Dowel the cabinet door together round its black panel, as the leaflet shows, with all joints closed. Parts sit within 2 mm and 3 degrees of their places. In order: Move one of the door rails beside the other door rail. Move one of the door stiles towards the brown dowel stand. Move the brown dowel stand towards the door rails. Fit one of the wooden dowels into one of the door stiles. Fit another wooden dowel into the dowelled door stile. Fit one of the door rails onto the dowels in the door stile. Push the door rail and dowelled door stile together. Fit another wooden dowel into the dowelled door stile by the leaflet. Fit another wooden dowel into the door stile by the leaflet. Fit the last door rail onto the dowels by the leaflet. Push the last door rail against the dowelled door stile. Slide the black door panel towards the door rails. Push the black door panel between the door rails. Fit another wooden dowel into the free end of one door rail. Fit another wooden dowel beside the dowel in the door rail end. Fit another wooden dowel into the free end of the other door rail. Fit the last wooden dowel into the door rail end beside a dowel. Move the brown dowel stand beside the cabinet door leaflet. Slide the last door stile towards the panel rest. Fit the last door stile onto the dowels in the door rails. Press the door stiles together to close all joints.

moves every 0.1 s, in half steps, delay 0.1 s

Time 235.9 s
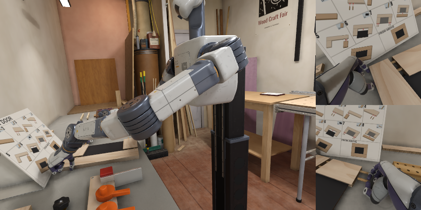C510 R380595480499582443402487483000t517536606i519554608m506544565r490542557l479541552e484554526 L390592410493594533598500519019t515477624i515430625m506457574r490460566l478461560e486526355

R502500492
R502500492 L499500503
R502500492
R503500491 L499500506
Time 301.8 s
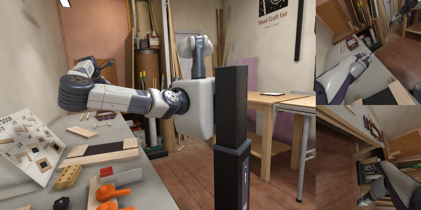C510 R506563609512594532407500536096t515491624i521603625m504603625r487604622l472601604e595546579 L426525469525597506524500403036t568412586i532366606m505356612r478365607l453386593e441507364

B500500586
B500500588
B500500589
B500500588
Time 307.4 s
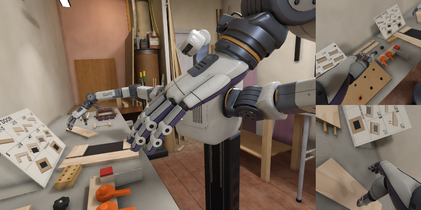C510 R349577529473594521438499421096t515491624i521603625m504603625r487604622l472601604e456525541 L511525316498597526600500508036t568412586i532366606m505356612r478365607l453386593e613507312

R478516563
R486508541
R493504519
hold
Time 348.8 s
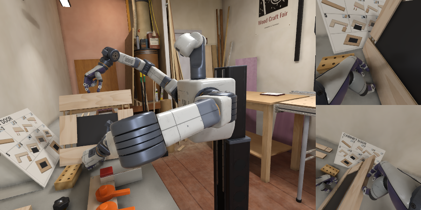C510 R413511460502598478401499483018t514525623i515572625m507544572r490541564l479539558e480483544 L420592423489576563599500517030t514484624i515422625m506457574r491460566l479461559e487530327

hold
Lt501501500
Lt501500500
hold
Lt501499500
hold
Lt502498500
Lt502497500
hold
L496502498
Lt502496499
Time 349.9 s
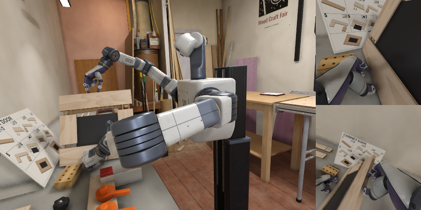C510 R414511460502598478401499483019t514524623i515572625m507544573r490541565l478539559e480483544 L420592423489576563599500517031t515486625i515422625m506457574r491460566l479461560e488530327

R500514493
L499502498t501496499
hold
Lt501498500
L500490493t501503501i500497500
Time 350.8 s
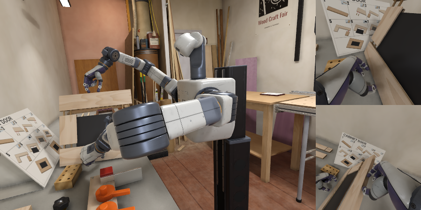C510 R414511460502598478401499483019t514524623i515572625m507544572r490541565l478539559e480483544 L420582420488575565598501517033t516486625i515420625m506457574r491460566l479461560e490522325

L491410540516502502500
L491404554517502503500t499494499i500505500e489458519
L493400553514500503500t500495500
L498394547508500502500t500495500i500505500
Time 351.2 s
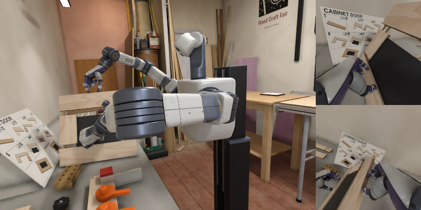C510 R413511460502598478401499483019t514524623i515572625m507544573r490541565l478539559e480483544 L419560431487567573599501517027t515482624i515424625m506457574r491460566l479461560e489514328

L502392539t500496500i500505500e499426527
L503390537t500496500e504418531
L503390537t500493499i501507499r500500499l500500499e506422534
L505392535t500499500i500502500r499500500l501500500e510430532
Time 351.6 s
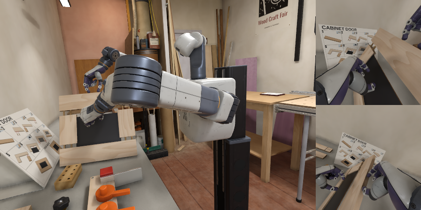C510 R414511460502598478401499483019t514524623i515572625m507544573r490541565l478539559e480483544 L420537439487567573599501517018t515476624i516430625m506457574r490460566l478461559e489499334

L506388537t500492499i501509499m500500499r500500499l500500499e511434534
L504390534t500502501i500498501m500500501r500500501l500500501e511440534
L503390537t500502500m500500501e509446538
L502400539t500507500i499492500e505454540
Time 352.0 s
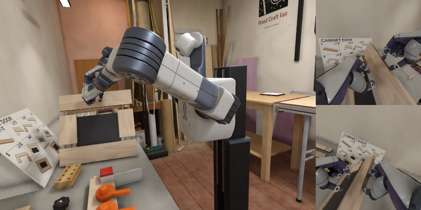C510 R414511460502598478401499483019t514524623i515572625m507544573r490541565l478539559e480483544 L421515447487567573599501517019t515477624i516429626m506457574r490460567l478461560e491486341

L500418543i499496500e500464543
L495452547502500499500t500503500e491474544
L491488552i500499500r500500499e482486546
L491516544e481496539
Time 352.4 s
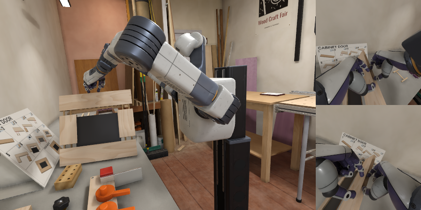C510 R414511460502598478401499483019t514524623i515572625m507544573r490541565l478539559e480483544 L421506456488567573599500516024t515481624i515426625m506457575r490460567l478461560e490480351

L492528524
L494530506
L498528494
L500522493
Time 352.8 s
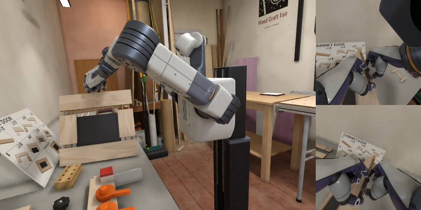C510 R414511460502598478401499483019t514524623i515572625m507544573r490541565l478539559e480483544 L420512460488567573599500516025t515481624i515426625m506457575r490460566l478461560e487482353

L498512494
hold
Lt498500500
Li499500500
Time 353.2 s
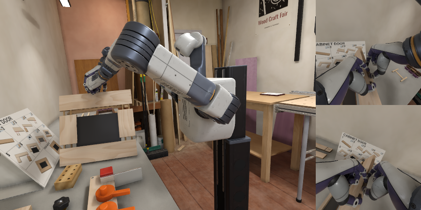C510 R414511460502598478401499483019t514524623i515572625m507544573r490541565l478539559e480483544 L420513459487567574599500516024t517481624i516426625m506457575r490460566l478461560e487482353

R502514492503500498500 L498504494t497500500
R500510486 L498502487
R500508476503500498500 L500500478
R503502457504500499500 L503496462
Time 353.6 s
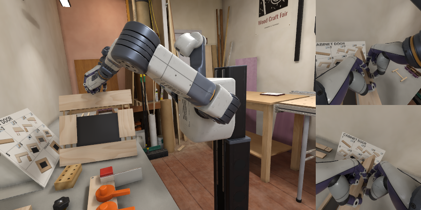C510 R414511458502598479401499484019t514523623i515572625m507544573r490541565l478539559e479482542 L421512457487566574599501516024t517480624i516425625m506457575r490460566l478461560e488482351

R507498442506500498500 L506492445t496500500e525500459
R508494427507500500500 L508490430t496501500i499501500e532502447
R510494418507500500500 L508490420e535508440
R512496415509500499500 L511494416t495501500i498501500e537516437
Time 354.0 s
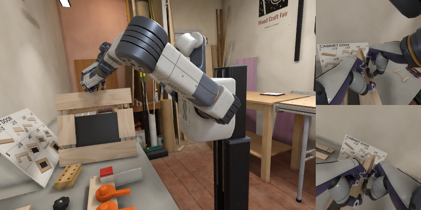C510 R416508447502599483401499484019t515523623i515571625m507544573r490541565l478539559e476476532 L423508446487566574599501517024t517480624i515425625m506457575r490460566l478461560e494483341

R512500417509500499500 L510500418e538518438
R510504426507500500500 L508504427t494501500
R508506437507500500500r500500501 L508508437
R505508453 L504510456i499501500
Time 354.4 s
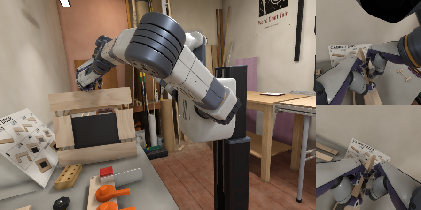C510 R418506432501599488401499484020t515523624i516572625m507544573r490541565l478539559e474471518 L425507431487566574599501517024t516480624i515425626m506457575r490460566l478461560e501487330

R502508470i499502500m499500501 L500512471
R499500488t500497501i499503500 L498512487t494502500
R497494499497500499500t500495501i499505500m500500501
R497492502489500498500t500494500i500505500m500500501l500500501e505500514
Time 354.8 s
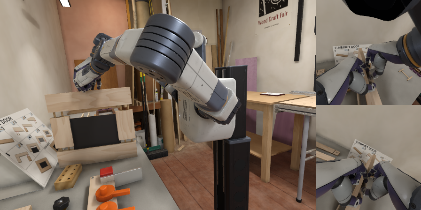C510 R419505428502599488401500484026t515519625i515576625m506544574r490541565l478539559e473471514 L426506427487566574599501516024t516481625i515426626m506457575r490460566l478461560e503488327

R497492502483500497500t500496500i500503500
R498496504479500497500 Lt493501500
R498498504478500496500
R498500504478500496500 Lt493501499
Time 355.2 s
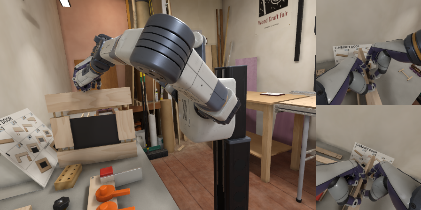C510 R419504428503597475401499484030t515516624i515578625m506544574r490541565l478539560e474473520 L426506427487566574599500516024t516481625i515426626m506457575r490460566l478461560e503488327

R497500502478500496500
R497502502476500497500 Li500500499
R497504502475500495500
R498504504477500494500 Lt493500500
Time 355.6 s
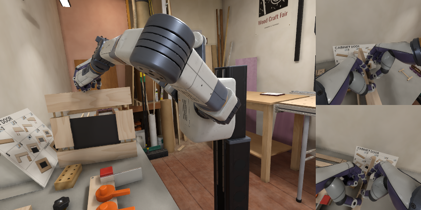C510 R419504428506591460401499484030t515516624i515578625m506544574r490541565l478539560e473477527 L426507427487566574599500517025t516481624i515426625m506457575r490460566l478461560e503488327

R498504504477500494500 L497510502
R497506502476500497500 Lt497498500i500502500m500500499l500500499
R497506502476500497500e501522531 Lt498500500i500499501m500499500
R497514502481500496500
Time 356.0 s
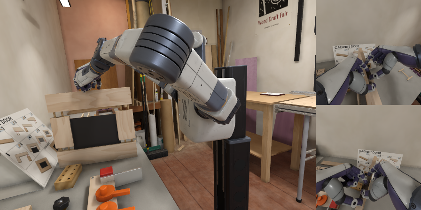C510 R419504428509582444401500484030t515516624i515578625m506544574r490541565l478539560e472482533 L426507427488566574599500516024t517481624i515427625m506456574r490460566l478461559e502488327

R497520502483500497500 Ll501500500
R498516501
R498510501 Lt496500500m500501500
Rt498500500 Li500498500
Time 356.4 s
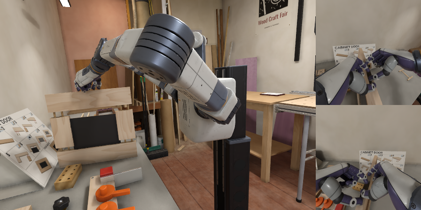C510 R419506428509578439401500484030t517516624i515578625m506544574r490541565l478539560e472485536 L426507427487566574599501517024t517481624i515426625m506457574r490460566l479461559e502488327

hold
Rt497499500 Lt495500499i500497500
hold
Lt494500500
Rt496499500 Li499499500
hold
Ri499499500 Lt494500500
Rt495499500
Lt493500500
hold
L496506501490500499500t493505499i500496500
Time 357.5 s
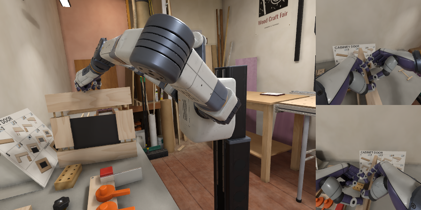C510 R419506428509578439401500484030t516516624i515578625m506544574r490541565l478539560e472485536 L426507427488566574599500516025t516480625i515425625m506457574r490460566l479461559e502488327

R493510500t495498500 L494498502476500497500
Ri500499500 L503484498471500496500t492506499
Rt494499500 L523466487476500497500t493505499i500500501e519464514
R497512502 L540464485486500497500t499502500i500501500e531472499
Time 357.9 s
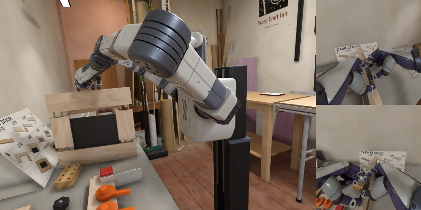C510 R418506428510578438401500484031t516514625i515576625m506544574r490541565l478539560e472485536 L426505426489576564599500516031t510485624i515421625m506457574r490460566l479461559e503483331

L553480496t504499501e530480492
Rt494501499i500501500 L559498509t505498501e527488489
Rt493501499 L561504515t504498501e528488488
L571508522e528486491
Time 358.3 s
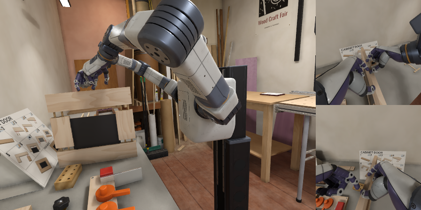C510 R418506428510578438401500484031t516515624i515577625m506544574r490541565l478539560e472485536 L438501426489579561599500517030t513485624i515422625m506457574r490460566l479461559e509480329

Ri500501500 L585510529e530482494
L582516529t501497499i500503500e528482498
Ri500501500 L563518522t501489498i501510499m500500498r500499499l500500499e520486501
Rt493502499 L534520515t500496500i500504500m500499500r500499500l500501500e507494500
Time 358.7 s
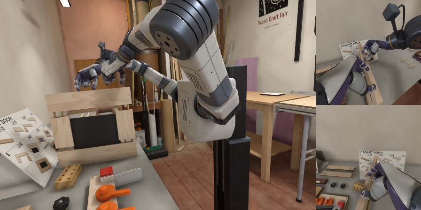C510 R418506428510578438401500484031t516515624i515578625m506544574r490541565l478539560e472485536 L454504431489579561599501517027t515482624i515424625m506457574r490460566l479461559e515476328

Rt492502499 L512522507t501489499i501510499m500500498r500499498l500500498e502500499
R497508499t492498500i499505501 L499520503t500504501i500496501m500500501r500500501l500500501
R497502499t492498500i499506500 Lt500505500
R514494503t493497500i500504500 L496508501t497508501
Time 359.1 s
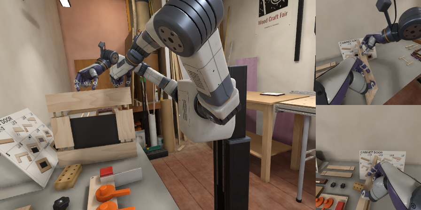C510 R418505428510578439401500484033t514515624i514582626m506544574r490541565l478539560e472485536 L457506432489578561599501517019t518477624i516429625m506457574r490460566l479461559e515476328

R540484509t494496500i501500500 Lt497508500i499494500
R569478521t497496500e537486533 Lt496507500i498494500
R590476533t503498500e549488547 Li498494500
R602482537t506500500e552492552 Lt495506500i498494500
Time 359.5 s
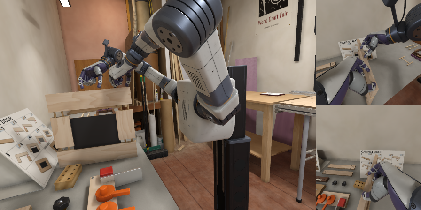C510 R428502431509579439401500484037t508511624i515582626m506544574r490541565l478539560e479483542 L457506432489578561599500517024t517481624i516427625m506457574r490460566l479461560e515476328

R603490532t506501500e549496547 Lt495505501
R587504514t504505500i500496499e533498531
R559522494e515496512 Lt497502500i500498500
R532532483t501505500i500495500e502496499 Lt498495499i501506500m500500499r500500499l500500499
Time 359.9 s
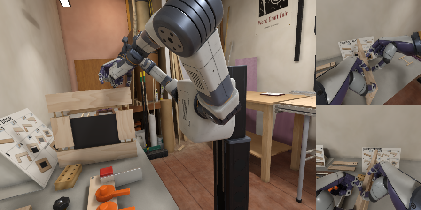C510 R448501436509579439401499485033t515514624i515580625m506544574r490541565l478539560e486482549 L457506433489578561599500517027t516482625i514423625m506457574r490460566l479461560e515476328

R512530485t500502500e497498495 Lt499490498i501512499m500500497r500500497l500500497
R502526492t501512499i501488499m500500498r500500499l501500498e496502498 L497516499t500484497i502517497l501500497
R496526498t500504500i500495500m501500500r500499500l501500500 L497524502t499486498m500500497r500500497
R494534499t499515498i501486498m500500498r500500498l500500498 L496534505t499494499i501507499m500500497r500500497l501499497
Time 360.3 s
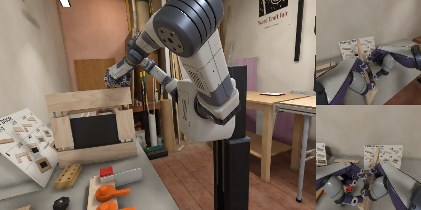C510 R450506434509578439401499484022t518520624i516571625m506544573r490540565l479539559e485482548 L457507432489578561599501517009t518470622i516436623m506457571r491460563l479461557e515476328

R492540496t497498500i499505500m500500501r500500501l500500501 L493540504t498500501i500500501m500500497
R489548495i498506500 L487546502t497503501i499496502m500500497r500500497l500500498
R488554493t496495501i498508501 L487550502t496503502m500500497r499499498l500499498
R487558495t495495501i497510501 L486554505i498493503m500499499l500499499
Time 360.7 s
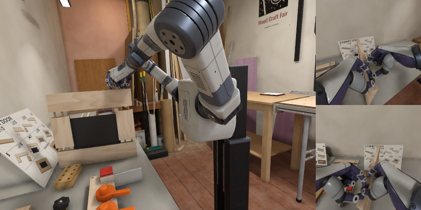C510 R451508434508578438401498484021t518521624i517569624m506544574r490540566l479539559e485484549 L458510432488578562599502517006t520470622i517441622m507457568r491460560l479460554e514478327

R484562494t494495501i496512502 L482558505t495503501i498491503m500500501r500499501l500500501
R481562493t493495501i495513502 L480558506t495504501m500500503r500500502l500501502
Rt492494501i495515502 L480554506t495504501m500500503r500500503l500501503
Ri495516502 Li498490504m500500503
